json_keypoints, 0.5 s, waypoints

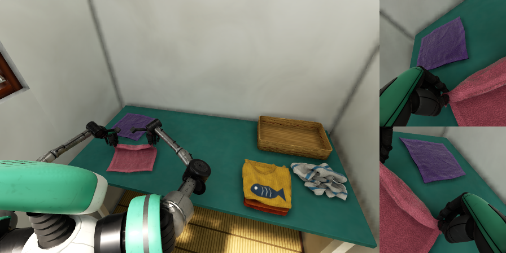R 668 -157 878, -7 12 -99, 99 11 -5, 0, tips 16 49 120, 21 60 126, 3 56 125, -12 50 122, -28 52 110. L 700 53 878, -4 0 -100, -99 12 4, 0, tips 18 -47 122, 21 -61 127, 3 -52 124, -13 -49 122, -27 -50 110. Base. Camera -174 -298 1651, 78 -9 -62, -14 -99 -4
{"right": {"points": [676.4, -171.1, 996.5, 658.3, -158.4, 878.1, 678.2, -156.1, 877.0], "thumb": [16.1, 49.3, 120.2], "index": [21.2, 60.2, 126.3], "middle": [3.4, 55.5, 125.1], "ring": [-12.1, 49.9, 122.0], "little": [-28.0, 52.4, 109.5]}, "left": {"points": [705.5, 53.8, 998.0, 690.2, 54.5, 878.5, 710.0, 52.2, 877.6], "thumb": [18.0, -47.1, 121.5], "index": [21.3, -61.4, 127.2], "middle": [3.2, -51.9, 124.1], "ring": [-12.5, -48.9, 121.6], "little": [-27.5, -50.0, 109.6]}, "base": [0.0, 0.0, 0.000]}

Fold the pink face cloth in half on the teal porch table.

{"right": {"points": [641.9, -166.4, 971.9, 621.0, -153.6, 854.0, 640.8, -151.4, 852.5], "thumb": [20.8, 76.8, 102.8], "index": [19.3, 33.9, 114.1], "middle": [4.4, 44.4, 119.2], "ring": [-12.1, 50.3, 122.0]}, "left": {"points": [670.9, 58.3, 974.0, 653.0, 59.1, 854.9, 672.8, 56.7, 853.6], "thumb": [21.3, -78.9, 101.4], "index": [18.9, -32.3, 113.7], "middle": [4.8, -43.5, 119.1], "ring": [-12.5, -49.6, 121.6], "little": [-27.4, -50.0, 109.6]}, "base": [0.0, 0.2, 0.000]}
